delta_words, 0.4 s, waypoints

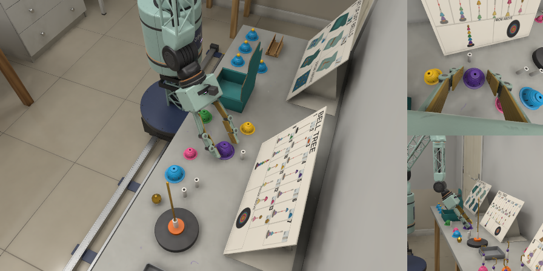R 64 895 633, 42 78 -47, -75 0 -67, 77. Base. Camera 935, -1 80 60, 100 1 0

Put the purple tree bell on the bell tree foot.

R down 3 tipaway 0 close 34 B500500500
